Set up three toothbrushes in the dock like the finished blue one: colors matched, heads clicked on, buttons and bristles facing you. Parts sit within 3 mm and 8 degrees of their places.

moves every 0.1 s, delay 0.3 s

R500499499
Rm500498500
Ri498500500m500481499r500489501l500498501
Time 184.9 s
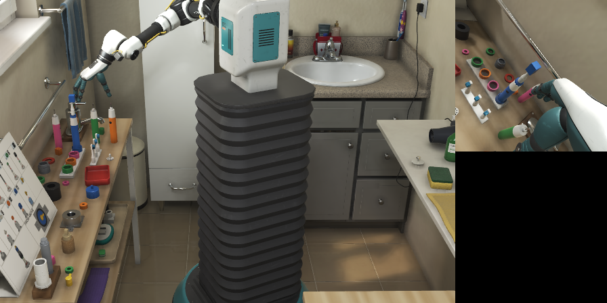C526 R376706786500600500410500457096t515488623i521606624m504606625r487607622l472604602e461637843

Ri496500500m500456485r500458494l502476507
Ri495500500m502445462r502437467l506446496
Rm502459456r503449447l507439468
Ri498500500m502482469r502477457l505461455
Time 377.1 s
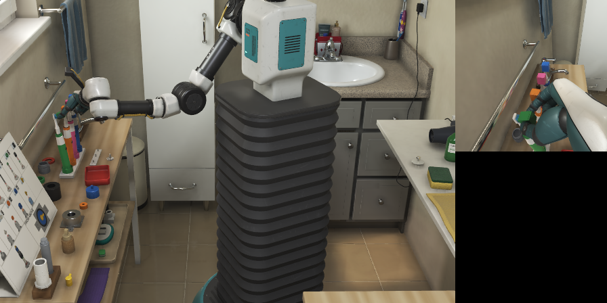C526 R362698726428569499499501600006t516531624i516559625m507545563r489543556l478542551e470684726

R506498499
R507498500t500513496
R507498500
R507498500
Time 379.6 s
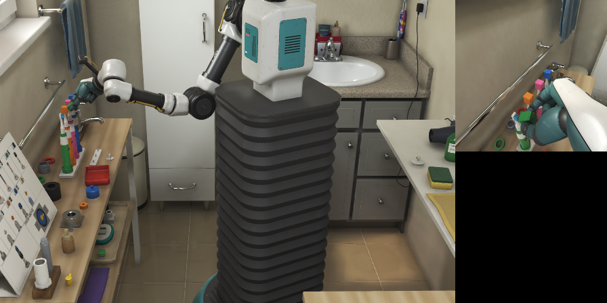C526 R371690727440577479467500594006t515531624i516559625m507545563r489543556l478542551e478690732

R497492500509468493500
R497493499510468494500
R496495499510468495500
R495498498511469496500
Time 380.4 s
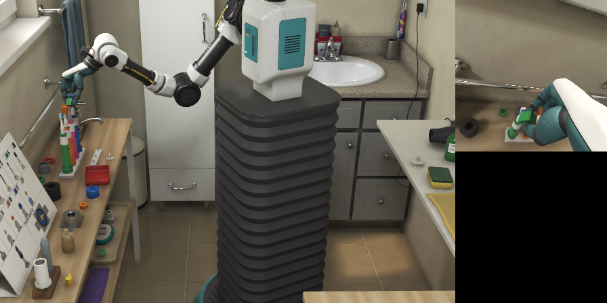C526 R369687727491595470403498523006t515531624i516559625m507545563r489543556l478542551e463684754

R495500498511469503500
R496501498511469504500
R496501498510468506500
R496500498510468507500
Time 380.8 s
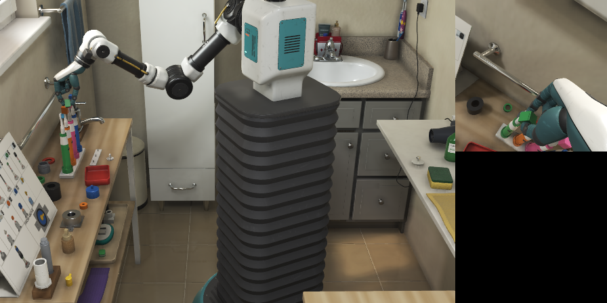C526 R367688726502599485403498476006t515531624i516559625m507545563r489543556l478542551e457678756

R497500498509469508500
R497501498508468509500
R497502498506468510500
R497501499505468510500
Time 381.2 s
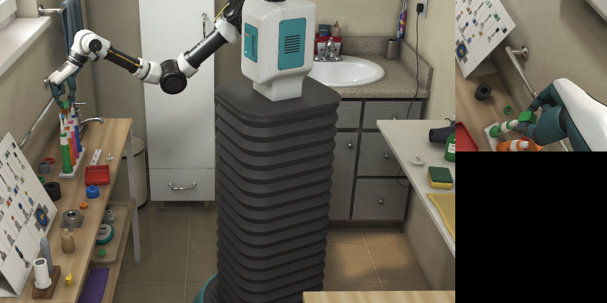C526 R364689726497600500425498434006t515531624i516559625m507545563r489543556l478542551e453674757

R498501500504469511500
R498501500503470511500
R498500500502474510500
R498500500501480507500
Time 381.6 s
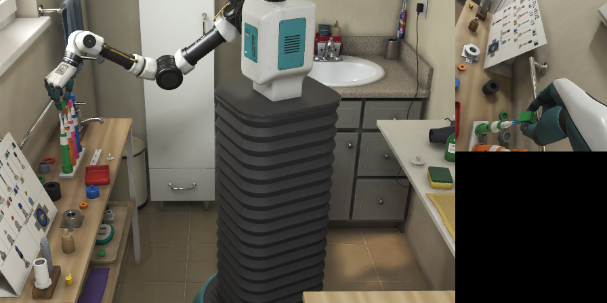C526 R362690726483599504458497409006t515531624i516559625m507545563r489543556l478542551e451671758

R500499500500489504500t502512496
hold
hold
R502498499500500500500
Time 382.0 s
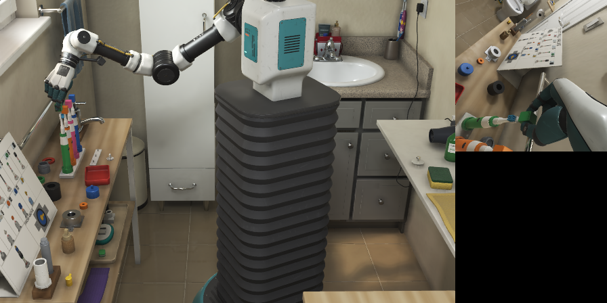C526 R360691726469595498496497400006t515531624i516559625m507545563r489543556l478542551e448668760

R502499499
R505501500500498500500
R508504501500497500500
R507503501
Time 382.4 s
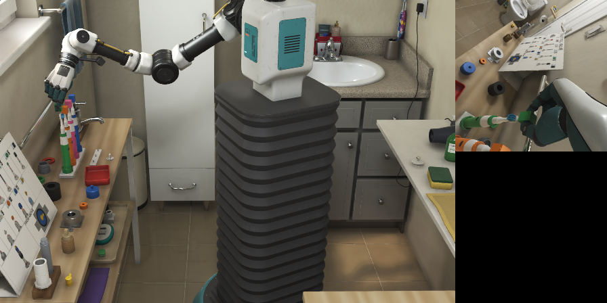C526 R360691726468595497499496400006t515531624i516559625m507545563r489543556l478542551e448667760

hold
hold
hold
R501498499498499501500
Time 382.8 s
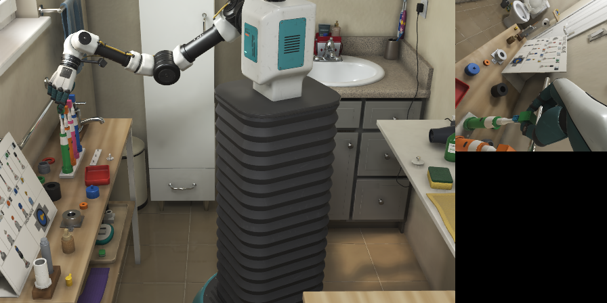C526 R362693726468595496502496400006t515531624i516559625m507545563r489543556l478542551e449669762

R501499500
R502500501499499500500
R502502500
R501504499
R501506498
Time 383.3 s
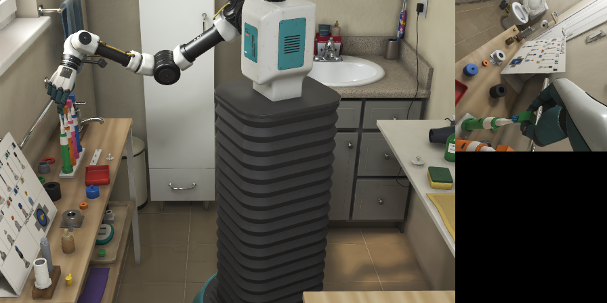C526 R362693726468594494503494400006t515531624i516559625m507545563r489543556l478542551e449669763

R502506499
R502507500
R501507500
R501505499
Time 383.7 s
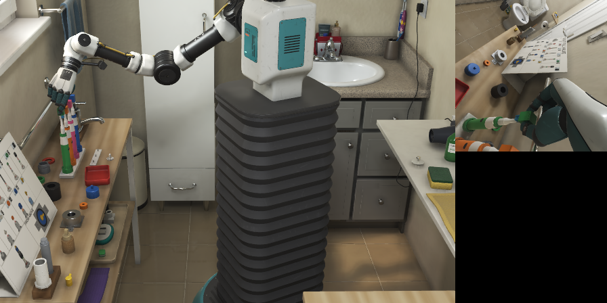C526 R362695726468595494503494400006t515531624i516559625m507545563r489543556l478542551e449669762

R501502499
hold
hold
Rt501509498i502491498
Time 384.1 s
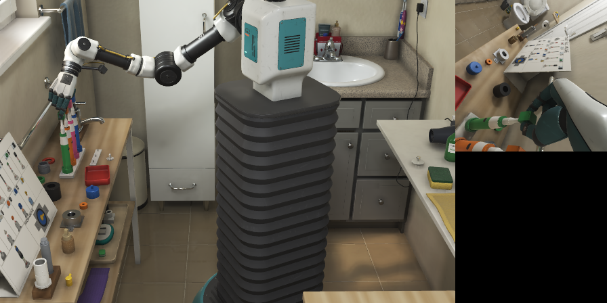C526 R362699726468595494503494400006t515531624i516559625m507545563r489543556l478542551e450670762

Rt500503499i500497499
Rt500499500i500501500
Rt500497500i499503500
Rt500495500i499505500
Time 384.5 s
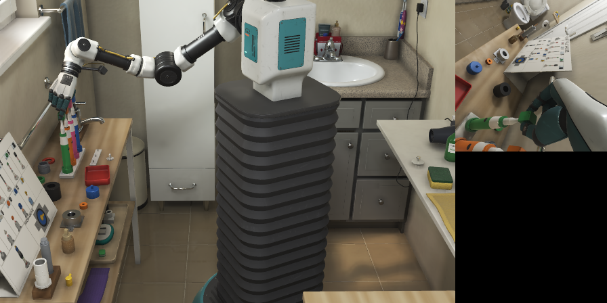C526 R362699726468595494503494400006t515531624i516559626m507545563r489543556l478542551e450670762

Rt500492500i499510499m500499505r500498504l501498502
Rt500496500i500508499m500499504r500499503l500499503
Ri500504500m500499508r500498507l501498506
R502496500m499500505r500500504l500500504
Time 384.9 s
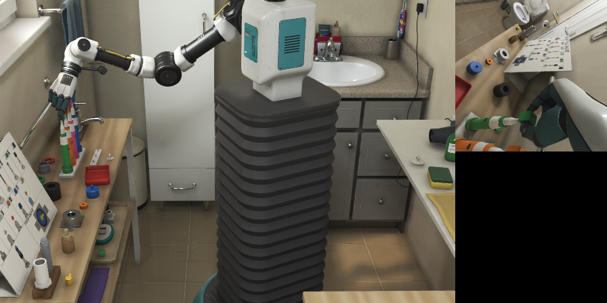C526 R361699726468595494503494400012t515527624i515563626m507545563r489543556l478542551e450670762

R507487500m499500506l500500502
R514479501m500500502r500500502l500500502
R528478501m500500502
R542482501m500500502r500500502
